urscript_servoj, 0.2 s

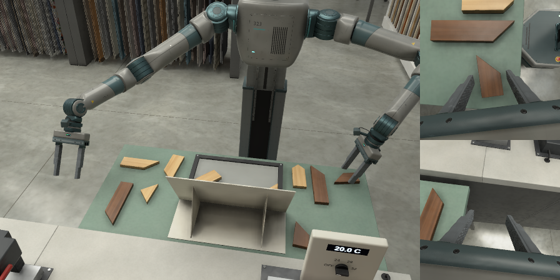R joints 51 48 -22 38 -117 55 -29, 778 -716 957, 62 -2 -79, -3 -100 0, 76. L joints 82 70 -118 106 -87 42 -48, 493 386 877, 7 -33 -94, -98 -21 0, 77. Torso joints 836. Base. Camera 1749 7 1953, -78 -13 -61, -17 99 0
servoj([0.8847, 0.8295, -0.3823, 0.6700, -2.0353, 0.9680, -0.5018]) # right
rq_move(103) # right
servoj([1.4345, 1.2158, -2.0635, 1.8514, -1.5173, 0.7384, -0.8364]) # left
rq_move(102) # left
set_torso([0.836])
set_base([0.000, 0.000, 0.0000])

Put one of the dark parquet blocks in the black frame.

servoj([0.8836, 0.8303, -0.3820, 0.6720, -2.0349, 0.9683, -0.5009]) # right
servoj([1.4153, 1.2062, -2.0658, 1.8388, -1.5262, 0.7176, -0.8369]) # left
set_base([0.000, 0.000, -0.0005])
